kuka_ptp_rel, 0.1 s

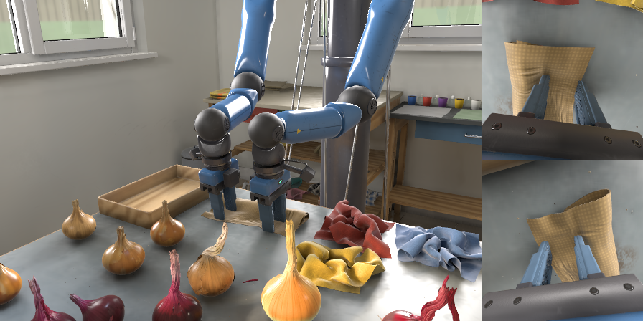R joints -21 29 62 3 -98 -68, 540 -23 17, -13 0 -99, -99 1 13, 35. L joints -12 21 74 2 -102 -77, 525 111 16, -12 0 -99, 99 0 -12, 39. Torso joints 655. Base. Camera 1262 589 452, -75 -58 -31, -60 80 -3

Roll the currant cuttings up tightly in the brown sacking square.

R: PTP_REL {A1 -0.05, A2 -0.16, A3 0.28, A4 0.00, A5 -0.11, A6 0.05}
R: GRIP(36.3)
L: PTP_REL {A1 0.00, A2 -0.34, A3 0.52, A4 -0.06, A5 0.11, A6 0.01}
L: GRIP(40.4)
